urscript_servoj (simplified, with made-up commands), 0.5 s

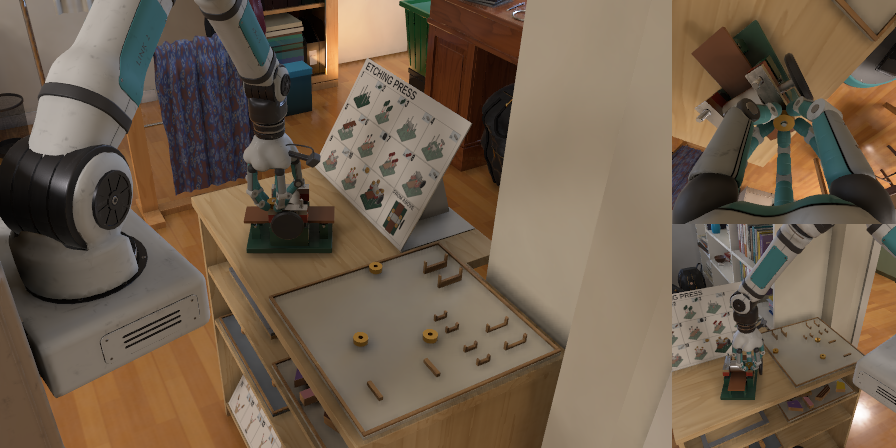R joints -31 44 100 0 36 -115, 526 282 122, 0 0 -100, -83 56 0, 23, tips 0 -18 148, 18 -7 148, 12 16 147, -12 17 147, -20 -6 148. Torso joints 742. Base. Camera -127 -704 842, 53 64 -55, 77 -64 -1
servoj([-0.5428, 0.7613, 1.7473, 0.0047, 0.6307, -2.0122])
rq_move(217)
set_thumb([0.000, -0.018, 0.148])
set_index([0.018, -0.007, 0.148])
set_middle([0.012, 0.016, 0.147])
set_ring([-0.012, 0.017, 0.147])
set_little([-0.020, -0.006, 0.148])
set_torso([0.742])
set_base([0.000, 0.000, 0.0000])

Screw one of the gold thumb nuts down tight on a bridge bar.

servoj([-0.5431, 0.7628, 1.7457, 0.0036, 0.6320, -0.9608])
rq_move(248)
set_thumb([0.000, 0.004, 0.131])
set_index([-0.016, 0.006, 0.122])
set_middle([-0.009, -0.012, 0.123])
set_ring([0.009, -0.011, 0.123])
set_little([0.015, 0.004, 0.122])
set_base([0.000, 0.000, 0.0001])
